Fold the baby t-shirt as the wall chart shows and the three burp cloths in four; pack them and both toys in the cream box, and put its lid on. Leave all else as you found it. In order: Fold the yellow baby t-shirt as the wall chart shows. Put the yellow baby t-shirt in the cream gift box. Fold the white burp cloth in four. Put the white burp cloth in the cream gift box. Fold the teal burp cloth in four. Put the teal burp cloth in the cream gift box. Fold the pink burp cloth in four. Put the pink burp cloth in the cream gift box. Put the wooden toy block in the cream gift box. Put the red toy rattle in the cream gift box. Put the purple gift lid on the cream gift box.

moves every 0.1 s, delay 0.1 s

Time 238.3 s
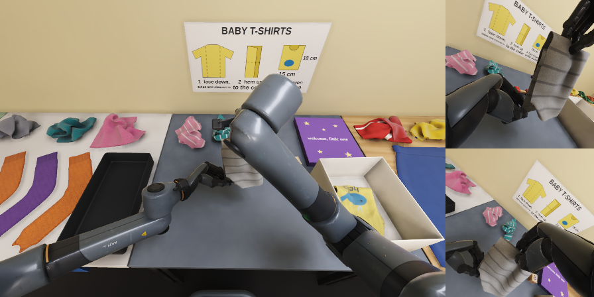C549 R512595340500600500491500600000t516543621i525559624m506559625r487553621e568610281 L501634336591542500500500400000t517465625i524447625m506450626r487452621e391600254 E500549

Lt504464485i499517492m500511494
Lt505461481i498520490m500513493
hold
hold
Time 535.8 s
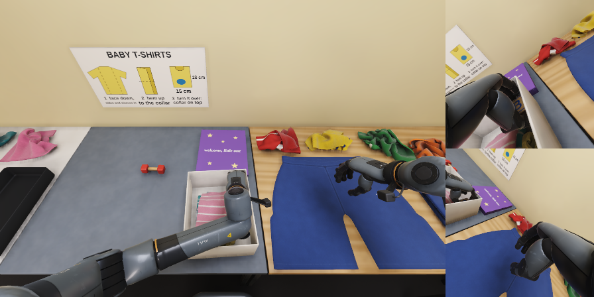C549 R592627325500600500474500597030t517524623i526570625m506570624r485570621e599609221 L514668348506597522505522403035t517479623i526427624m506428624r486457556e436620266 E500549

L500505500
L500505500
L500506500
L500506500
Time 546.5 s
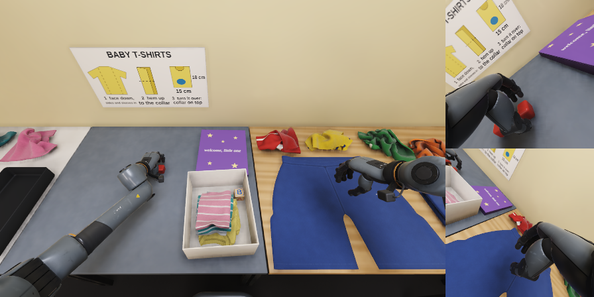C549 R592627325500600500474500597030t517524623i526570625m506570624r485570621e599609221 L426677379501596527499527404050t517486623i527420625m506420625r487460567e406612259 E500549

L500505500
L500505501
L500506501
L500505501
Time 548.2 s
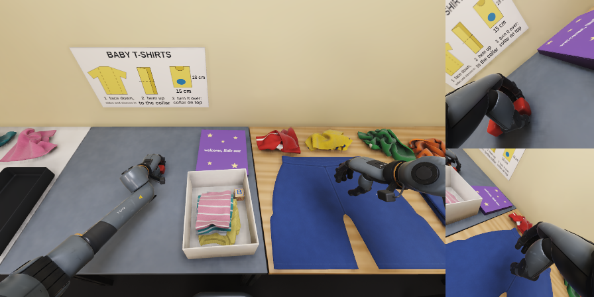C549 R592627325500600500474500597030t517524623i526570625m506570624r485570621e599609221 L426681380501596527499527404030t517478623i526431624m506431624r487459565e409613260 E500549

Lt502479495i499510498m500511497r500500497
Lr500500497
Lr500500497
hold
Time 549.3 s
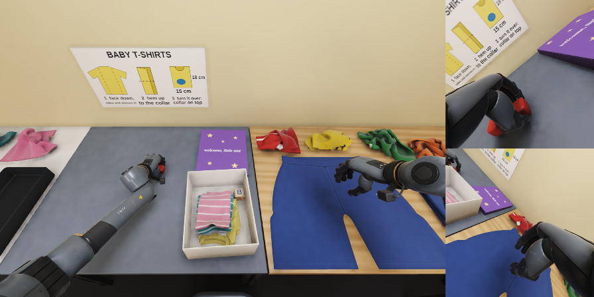C549 R592627325500600500474500597030t517524623i526570625m506570624r485570621e599609221 L426681380501596527499527404030t516477623i525431624m506431625r487458557e409613260 E500549

L500490500
L500482500e486492499
L499477498e483489498
L500472497e482488496
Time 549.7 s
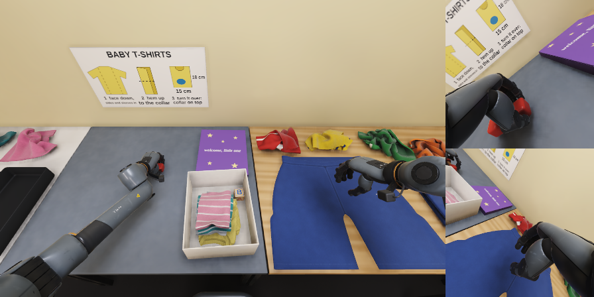C549 R592627325500600500474501597030t517524623i526570625m506570624r485570621e599609221 L426676379500596527499527404030t516478623i525432624m506431625r486458557e406611259 E500549

L500471496
L501471495500504500500
L503472493501508500500
L507473489501510500500
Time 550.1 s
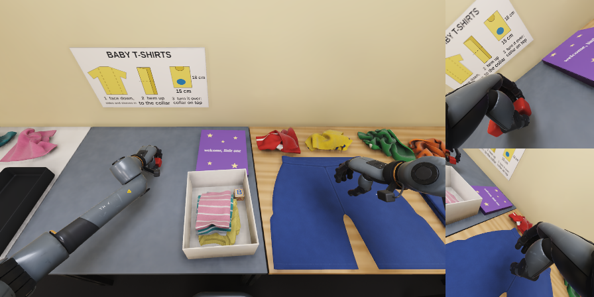C549 R592627325500600500474500597030t517524623i526570625m506570624r485570621e599609221 L426662377502596528493528404030t516478623i525432624m506431625r486458557e395604257 E500549

L511474485500511500500
L514473483501511499500
L516474482501511499500
L518477480501511500500
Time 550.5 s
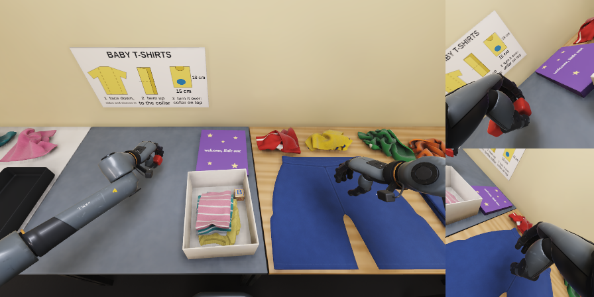C549 R592627325500600500474500597030t517524623i526570625m506570624r485570621e599609221 L431652371506596529480530407030t516478623i525432624m506431625r486458557e388597254 E500549

L519479479501511500500
L519483479500511499500
L519486480500511499500
L518491481501511499500
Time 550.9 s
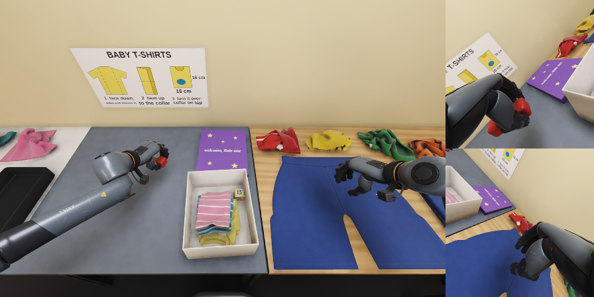C549 R592627325500600500474500597030t517524623i526570625m506570624r485570621e599609221 L440644362511595528465530411030t516478623i525432624m506431625r486458557e382589252 E500549

L519494481501512499500
L520495481500513500500
L520495481500513500500
L521495481500513499500
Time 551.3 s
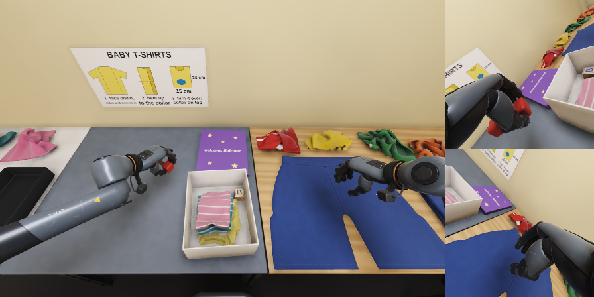C549 R592627325500600500474500597030t517524623i526570625m506570624r485570621e599609221 L449641354516595527450531419030t516478623i525432624m506431625r486458557e378582251 E500549

L523495480500513499500
L524495480500513499500
L524496479500513499500
L524497479500513499500
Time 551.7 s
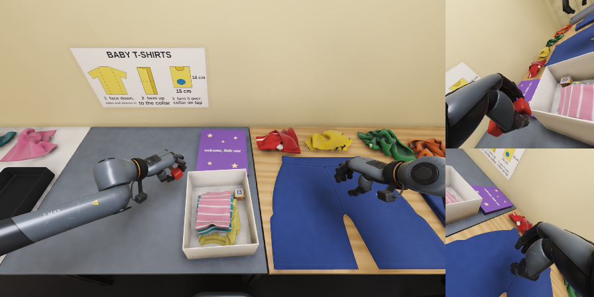C549 R592627325500600500474500597030t517524623i526570625m506570624r485570621e599609221 L459639345522595524436532431030t516478623i525432624m506431625r486458557e376576253 E500549

L525497479501513499500
L525497479501513499500
L525497479500513500500
L525498479500513500500
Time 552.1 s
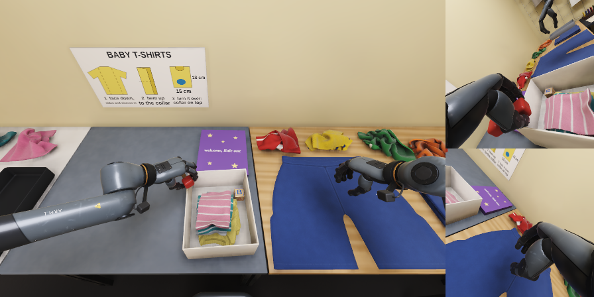C549 R592627325500600500474500597030t517524623i526570625m506570624r485570621e599609221 L471638335527594519422533447030t516478623i525432624m506431625r486458557e376570259 E500549

L525499480500513499500
L525499480500513499500
L524499479500512499500
L525499478500512499500
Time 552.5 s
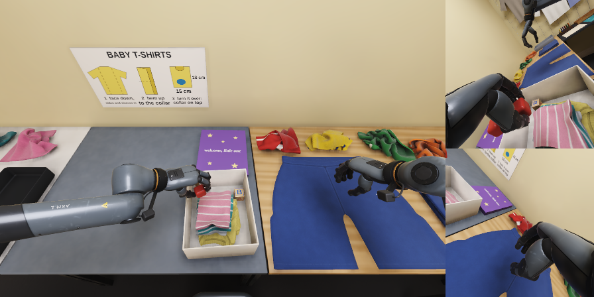C549 R592627325500600500474500597030t517524623i526570625m506570624r485570621e599609221 L481638328531594515415534460030t516478623i525432624m506431625r486458557e377567265 E500549

L526500478500512499500
L527501477500512499500
L528502475500512499500
L528503475500511499500
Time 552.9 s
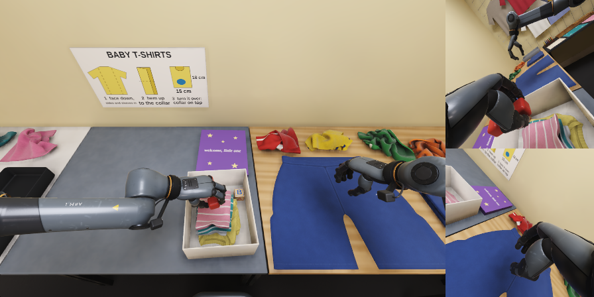C549 R592627325500600500474500597030t517524623i526570625m506570624r485570621e599609221 L494638316535593509409536478030t516478623i525432624m506431625r486458557e382566274 E500549

L528504476500511499500
L526505478500511500500
L524506480500512500500
L521508483500512499500
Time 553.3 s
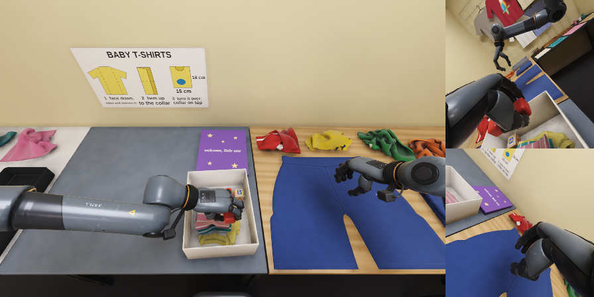C549 R592627325500600500474500597030t517524623i526570625m506570624r485570621e599609221 L504640308536593504407536491030t516478623i525432624m506431625r486458557e386569280 E500549

L517509486500511499500
L512511490500508499500
L508514493500506499500
L505520496
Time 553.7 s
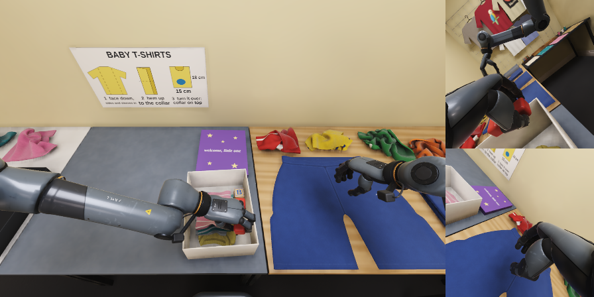C549 R592627325500600500474500597030t517524623i526570625m506570624r485570621e599609221 L511645302537593498407537505030t516478623i525432624m506431625r486458557e394567290 E500549

L503523497
L502521498
L501515499
L500508500
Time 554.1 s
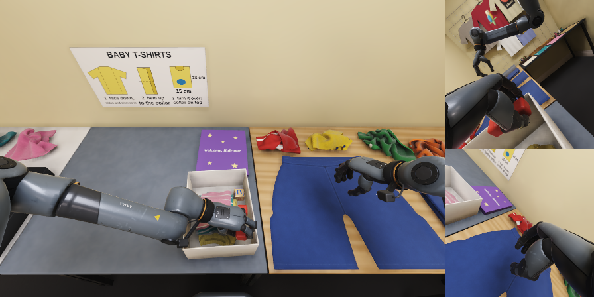C549 R592627325500600500474500597030t517524623i526570625m506570624r485570621e599609221 L513654301537593498408537507030t516478623i525432624m506431625r486458557e398572292 E500549

hold
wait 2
L500500500
L500502500
L499504500500500499500
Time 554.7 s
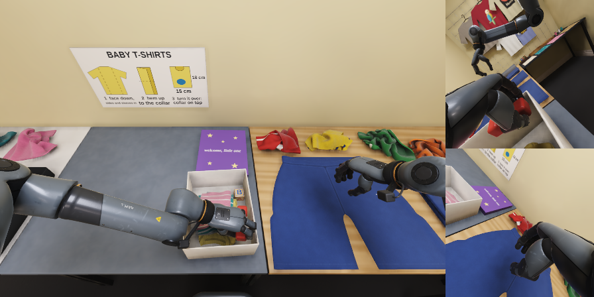C549 R592627325500600500474500597030t517524623i526570625m506570624r485570621e599609221 L513655301537593498408537506030t516478623i525432624m506431625r486458557e398574292 E500549

L499505500
L499506500500500499500
L500506500499500499500
L500506500
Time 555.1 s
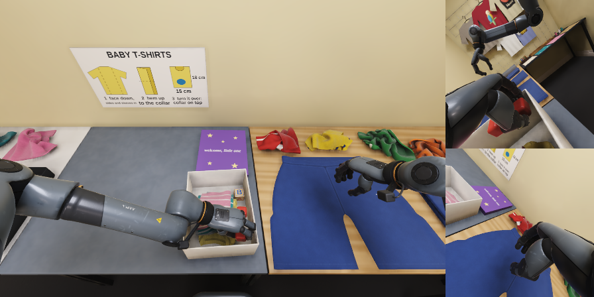C549 R592627325500600500474500597030t517524623i526570625m506570624r485570621e599609221 L512657301538592498408539507030t516478623i525432624m506431625r486458557e399575292 E500549

L500505500500500499500
L499505500
L499505500500500499500
L500506500500500498500
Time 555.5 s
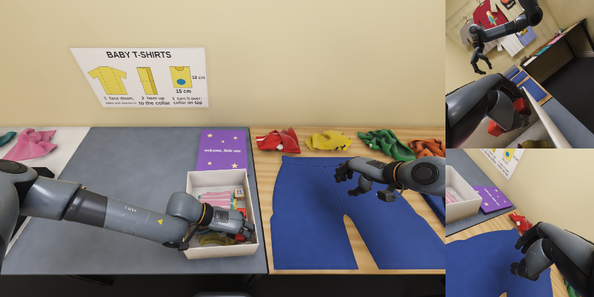C549 R592627325500600500474500597030t517524623i526570625m506570624r485570621e599609221 L512660301540592497408540506030t516478623i525432624m506431625r486458557e400576292 E500549

L500506500
L500506500
L500506499
L500506499500500499500
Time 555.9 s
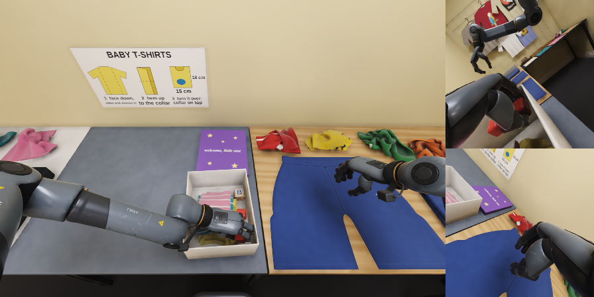C549 R592627325500600500474500597030t517524623i526570625m506570624r485570621e599609221 L512663302541591497409541506030t516478623i525432624m506431625r486458557e401578292 E500549

L499505500
L499505500
L500505500
L500506500
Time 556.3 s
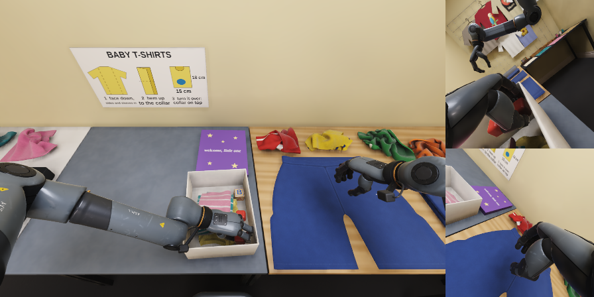C549 R592627325500600500474500597030t517524623i526570625m506570624r485570621e599609221 L512665301542591497410542506030t516478623i525432624m506431625r486458557e401579292 E500549

L500506500
L500505500
L500505500
L500506500
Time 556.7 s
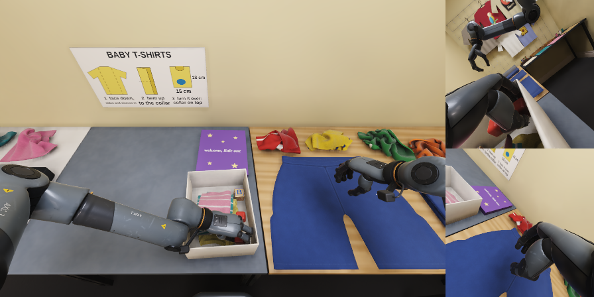C549 R592627325500600500474500597030t517524623i526570625m506570624r485570621e599609221 L512667301542591497410542506030t516478623i525432624m506431625r486458557e402580292 E500549

L500506500
L500505500
L500505499
L500506499
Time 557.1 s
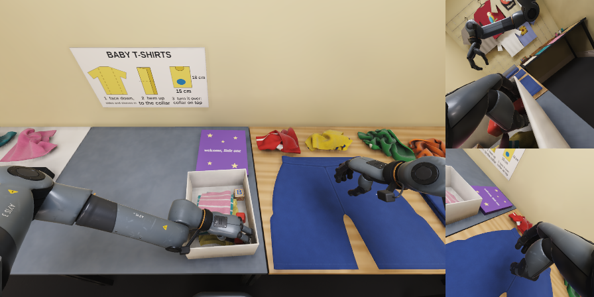C549 R592627325500600500474500597030t517524623i526570625m506570624r485570621e599609221 L512670302542591497410542506030t516478623i525432624m506431625r486458557e403581292 E500549

L500506500
L500505500
L500505500
L500506500
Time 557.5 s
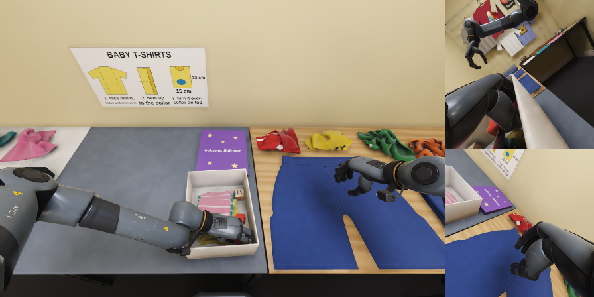C549 R592627325500600500474500597030t517524623i526570625m506570624r485570621e599609221 L512672301542591497410542506030t516478623i525432624m506431625r486458557e404583292 E500549

L500506500
L500505500
L500504500
L500503500
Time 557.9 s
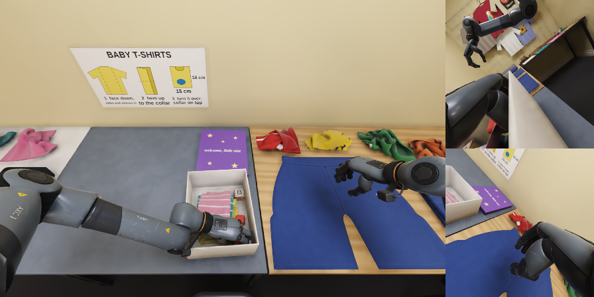C549 R592627325500600500474500597030t517524623i526570625m506570624r485570621e599609221 L512675301542591497410542506030t516478623i525432624m506431625r486458557e405584292 E500549

hold
hold
L499500500
hold
L500501500
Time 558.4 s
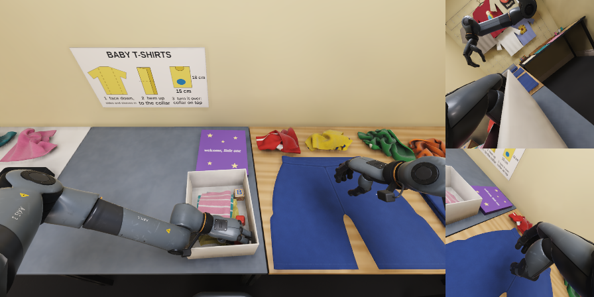C549 R592627325500600500474500597030t517524623i526570625m506570624r485570621e599609221 L512676301542591497410542506030t516478623i525432624m506431625r486458557e406584292 E500549

L500502500
L500503500
L500503500
L500502499
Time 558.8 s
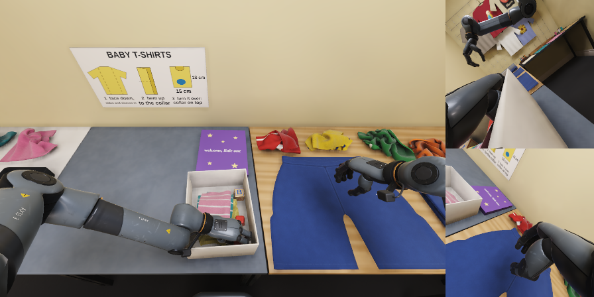C549 R592627325500600500474500597030t517524623i526570625m506570624r485570621e599609221 L512677302542591497409542506030t516478623i525432624m506431625r486458557e406585292 E500549

L500501499
hold
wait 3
L500500500t501489498i500505499m500505499
Lt501500500i500501500m500501500
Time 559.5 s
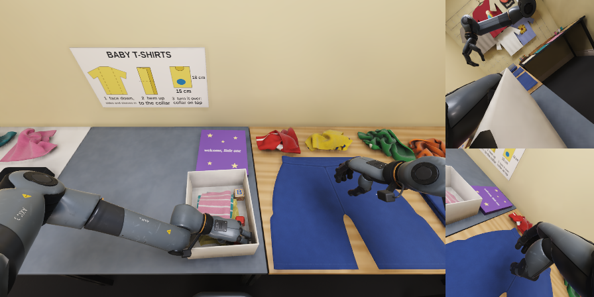C549 R592627325500600500474500597030t517524623i526570625m506570624r485570621e599609221 L512677301542591497410542506030t516478623i525432624m506431625r486458557e406585292 E500549

Lt500501500i500499500m500499500
Lt500501500i500498500m500498500
Lt500501500i500497500m500498500
Lt500502500i500497500m500497500
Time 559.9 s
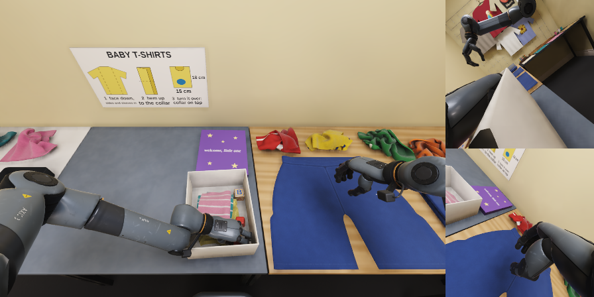C549 R592627325500600500474500597030t517524623i526570625m506570624r485570621e599609221 L512677301542591497410542506034t517480624i526430625m506430625r486458557e406585292 E500549

Lt500503500i500497500
Lt500502500
Lt500501500i500498500m500498500r500501502
Lt500499500r500501505
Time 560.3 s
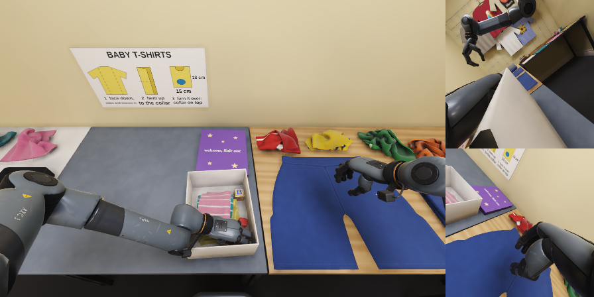C549 R592627325500600500474500597030t517524623i526570625m506570624r485570621e599609221 L512677301542591497410542506039t517482624i526427625m506427625r486458557e406585292 E500549

Lr500501505
Lr500501506
Lr500501505
hold
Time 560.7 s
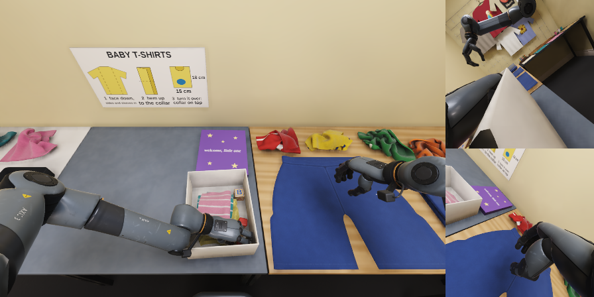C549 R592627325500600500474500597030t517524623i526570625m506570624r485570621e599609221 L512677301542591497410542506040t517482624i526426625m506425625r487459563e406585292 E500549

Lr500500502
L500498500
L500493500
L499487500
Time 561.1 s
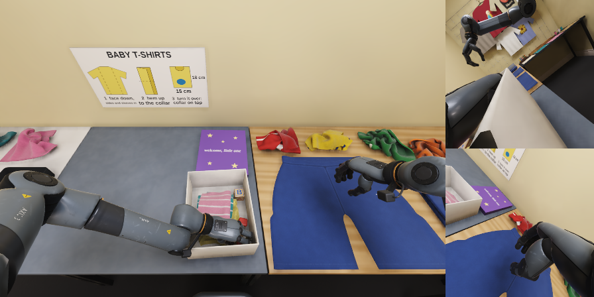C549 R592627325500600500474500597030t517524623i526570625m506570624r485570621e599609221 L512677301542591497410542506040t517482624i526426625m506425625r487460566e406585292 E500549

L499481500
L499475501
L498471501
L498468501
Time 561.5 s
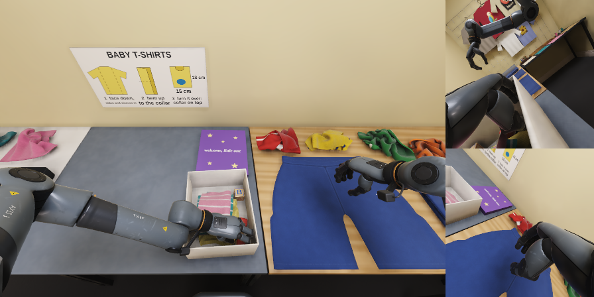C549 R592627325500600500474500597030t517524623i526570625m506570624r485570621e599609221 L512669301542591497410542506040t517482624i526426625m506425625r487460567e403581292 E500549

L498466502
L497467503
L496471503
L495476503499498501500
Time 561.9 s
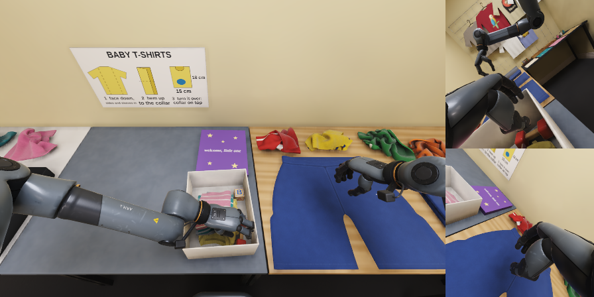C549 R592627325500600500474500597030t517524623i526570625m506570624r485570621e599609221 L511655302542591497410542506040t517482624i526425625m506425625r487460567e398572292 E500549

L493480505498493502500
L489483507497490502500
L484484509498488502500
L480485512498488502500
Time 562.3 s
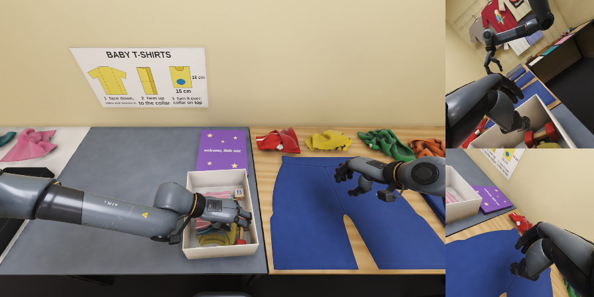C549 R592627325500600500474500597030t517524623i526570625m506570624r485570621e599609221 L507646304540592499408540497040t517482624i526425625m506425625r487460567e391569287 E500549

L476486514498488503500
L474486516498488503500
L472487517498489503500
L470489518498489502500
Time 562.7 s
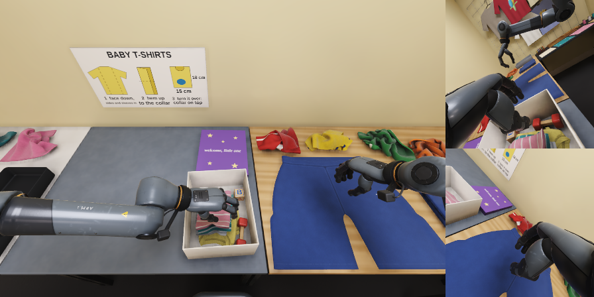C549 R592627325500600500474500597030t517524623i526570625m506570624r485570621e599609221 L497639310536593503409536479040t517482624i526425625m506425625r487460567e383568275 E500549

L469490519498488503500
L470491519497488503500
L470492520497488503500
L472494520498488503500
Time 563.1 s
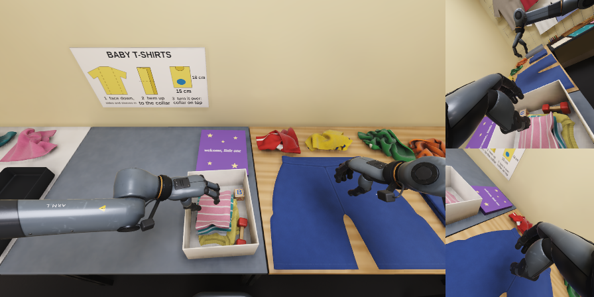C549 R592627325500600500474500597030t517524623i526570625m506570624r485570621e599609221 L482634319532595505414531461040t517482624i526425625m506425625r487460567e377558266 E500549

L474496520498489503500
L476497520498488502500
L479498521497487502500
L481500520496487501500
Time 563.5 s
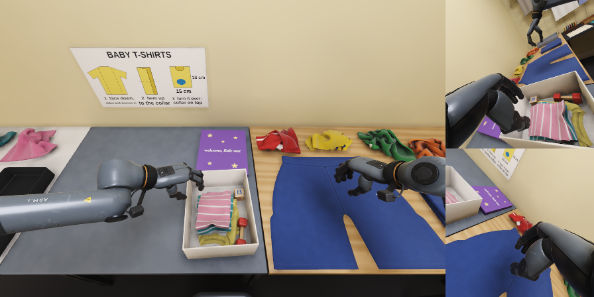C549 R592627325500600500474500597030t517524623i526570625m506570624r485570621e599609221 L472632327528596507420527447040t517482624i526425625m506425625r487460567e375556262 E500549

L482500520496486500500
L483501520496486500500
L484502521495486499500
L484502522495485499500
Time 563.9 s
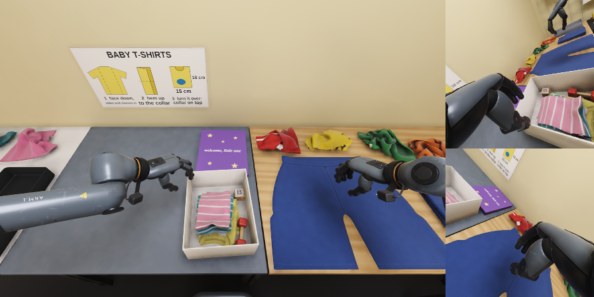C549 R592627325500600500474500597030t517524623i526570625m506570624r485570621e599609221 L464632335526596507432523430040t517482624i526425625m506425625r487460567e374558259 E500549

L485503522495485499500
L486503523495486500500
L486503524495486500500
L487504524496485499500
